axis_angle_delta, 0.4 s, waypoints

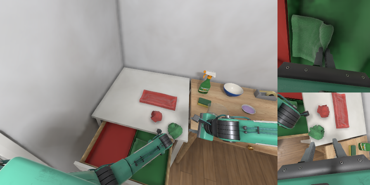R 565 -145 998, 50 38 -78, 84 -1 54, 50. L 496 51 683, 1 36 -93, 0 -93 -36, 8. Base. Head 16 44. Camera 134 21 1586, 69 20 -70, 28 -96 0

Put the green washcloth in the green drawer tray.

right position: 0.0 0.0 0.0
left position: 0.1 -2.4 -2.0; rotation: -0.51 -0.78 -0.36 0.2; gripper: 0.6
base: 0.0 0.0 0.0
head: 0.1 0.0
